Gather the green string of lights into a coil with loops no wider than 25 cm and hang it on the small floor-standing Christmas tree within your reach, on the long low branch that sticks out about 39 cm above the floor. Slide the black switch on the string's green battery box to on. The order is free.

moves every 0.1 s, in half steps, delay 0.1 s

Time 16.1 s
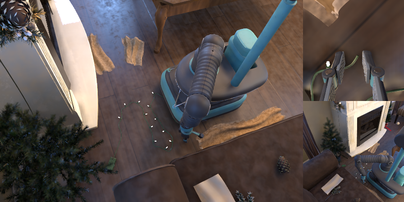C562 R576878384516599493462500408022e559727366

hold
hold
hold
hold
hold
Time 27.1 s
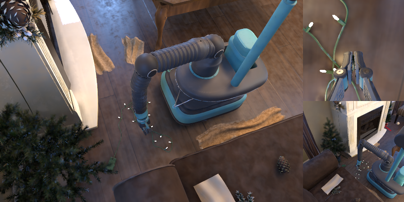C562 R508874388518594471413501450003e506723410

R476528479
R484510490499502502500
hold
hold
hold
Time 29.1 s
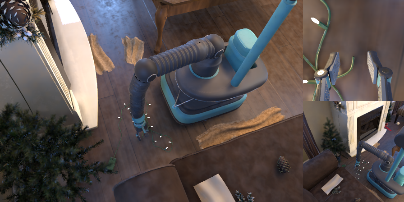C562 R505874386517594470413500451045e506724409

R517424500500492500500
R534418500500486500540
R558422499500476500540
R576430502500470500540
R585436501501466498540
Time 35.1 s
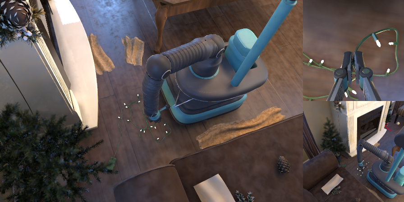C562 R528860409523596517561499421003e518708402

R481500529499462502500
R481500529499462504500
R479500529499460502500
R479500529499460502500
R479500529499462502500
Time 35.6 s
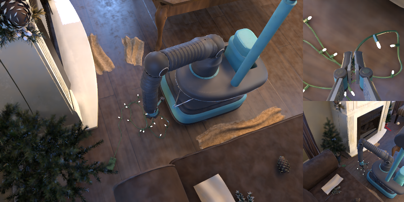C562 R522860417515596522584499447003e515707405

R479502529499462502500
R479506529497460501500
R479510529497462503500
R479510529495462502500
R480512527496464501500
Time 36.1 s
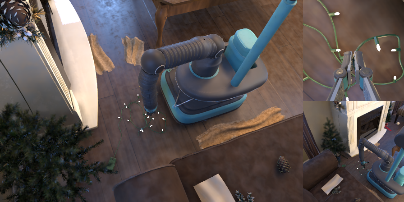C562 R517862424506597523598499478003e511709409

R480512527496464501500
R479514529495462502500
R479514529495460502500
R479516529496460501500
R479522529492462499500
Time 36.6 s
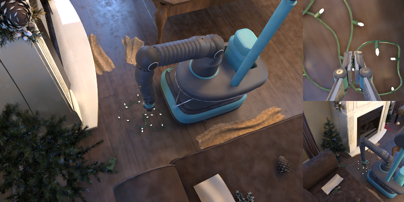C562 R512866433498598519599499515003e505712416

R479528529490464499500
R483534524490468499500
R487536519494474500500
R492534512496484501500
R496528505498492499540
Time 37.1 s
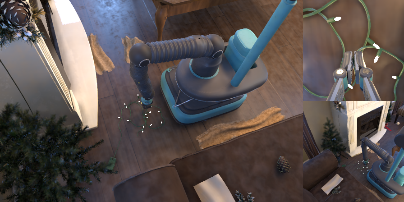C562 R508874438496599512593500536003e498721426

R499518502500498500540
R500508500500500500540
R500502500500500500540
R500500500500500500540
R500500500500500500540
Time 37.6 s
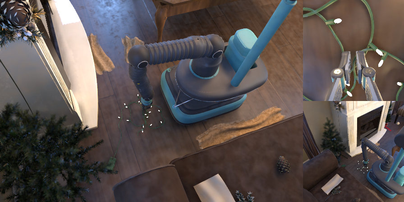C562 R508877438496599511593500537024e498724426

R500500500500500500538
hold
hold
hold
R500502500
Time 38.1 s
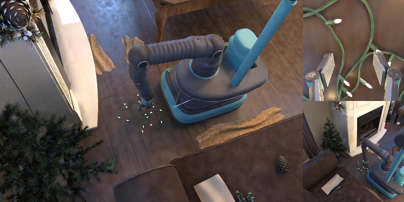C562 R508877438496599511593500537062e498724426

R500506500
R500512500
R500512500
R500510500
hold
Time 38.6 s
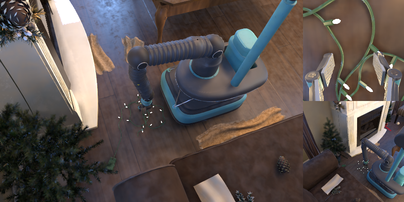C562 R508879438496599512593500537063e497726426

hold
R500502500499500502460
R500502500499500502460
R500502500500500500460
hold
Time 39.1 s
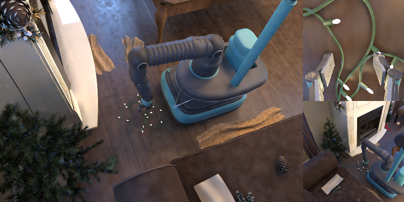C562 R509879438497599512593499537055e497726426

R496502499499500502460
R491504497499500504490
R490508499499500504490
R488508498497500503490
R490508499497500503476
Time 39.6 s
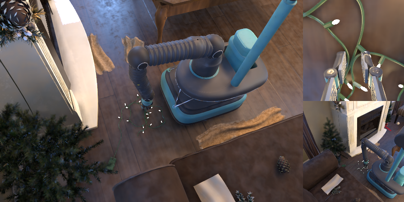C562 R508879438497599512593499536039e497725426

hold
hold
hold
R491508497499498504500
R491508497
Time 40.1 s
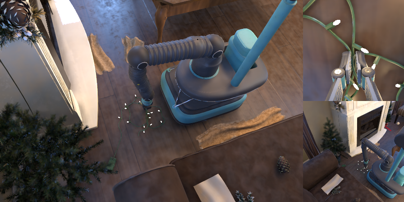C562 R509878438497599512593498536007e497725426

hold
R491502497
R491492497501500503500
R494474500503500499500
R497454501505500498500
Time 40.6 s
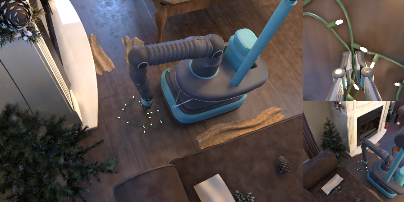C562 R508875438497599513593498537006e498723425

R500444500508500496500
R500442500508500496500
R499442497506502496500
R496442494504502495500
R493446489502500494500
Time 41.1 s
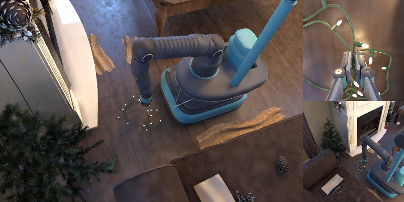C562 R507861437500598518593494536006e503707425

R492452487
R491456484499500496500
R491456484499500496500
R489456483498500495500
R489454483498500495500
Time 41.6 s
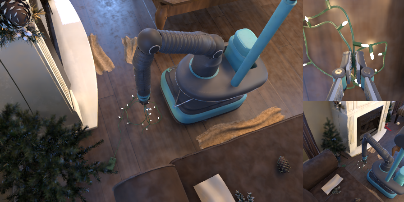C562 R505849433503598517593491536006e509695426

R487450483498502495500
R488448481498502495500
R488446481498500493500
R488446479498500493500
R487446478496500494500
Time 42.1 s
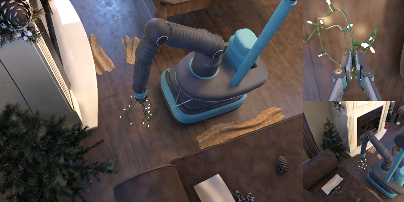C562 R501833427508599515593487535006e517683429

R482440472493504495500
R476432466489508496500
R471422458482512496500
R467414450476516496500
R462410446474518497500
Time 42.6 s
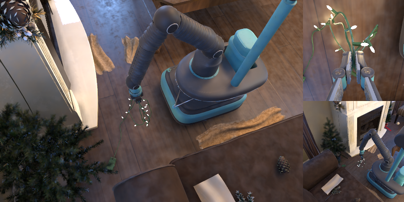C562 R494814417511599499595489528006e526671434

R462410446474518497500
R460410445474516497500
R459412443473516499500
R455422441470514500500
R448432437469512504500
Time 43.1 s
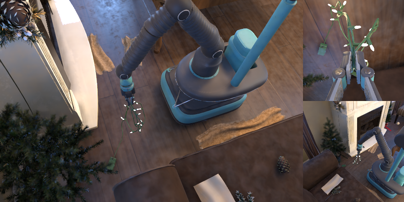C562 R484793403510597477598494518006e535662440

R440444432465508509500
R434452430464506512500
R430460428464506512500
R431460426463504514500
R434462430465504515500
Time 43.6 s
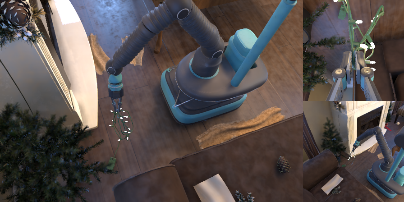C562 R467780385500585448599508512005e533664441

R438464435467504514500
R452472449473504510500
R469482468481502506500
R485492484
hold
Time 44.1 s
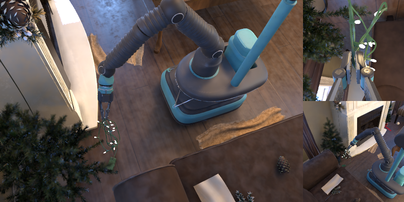C562 R456774373492573432598517508005e529667439

hold
hold
hold
hold
hold
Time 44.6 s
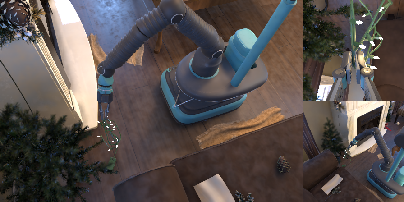C562 R456774373492573432598517508005e528668439

R491500495
R479500486
R460502475
R446502466
R440504461
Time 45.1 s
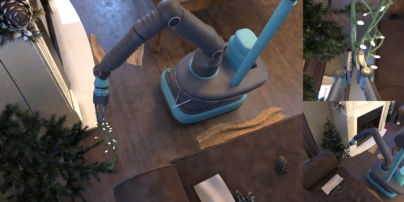C562 R447774368493574433598517508005e524672436

R441502462
R446502466
R451500470
R455500471
R457502472
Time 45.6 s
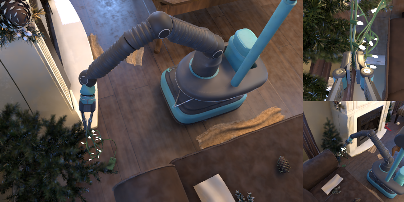C562 R435775360493573433598517508005e516683432

R464506476
R473508482
R484508490
R491508495
R496504499
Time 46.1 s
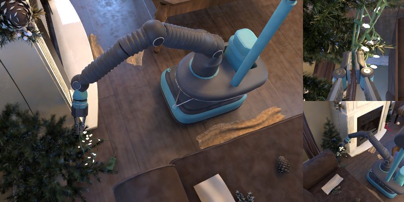C562 R429777356492573432598517508005e512689429

hold
hold
hold
hold
hold
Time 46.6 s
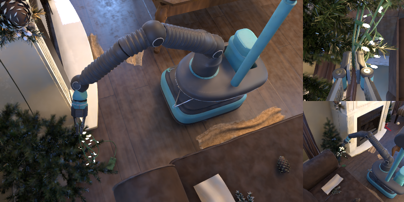C562 R429777356492573432598517508005e512690429

R500500500499500502525
hold
hold
hold
hold
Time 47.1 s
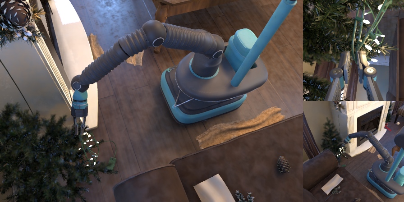C562 R429777356492573432598518508025e512689429

hold
R501496504
R502490507
R502480513
R501470520
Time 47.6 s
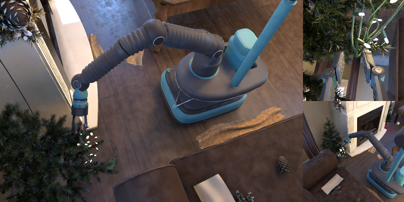C562 R429775357492573432598518508030e513688430

R502464524
R505464527
R516466531
R533468539500500500536
R557476548
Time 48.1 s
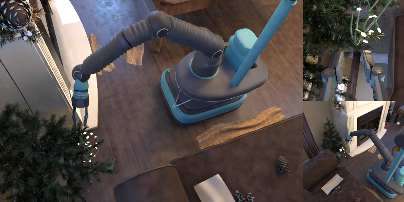C562 R433766365491573432598518507030e518679435

R577482557
R586484563501500498500
R583486559
R565490544
R544494531
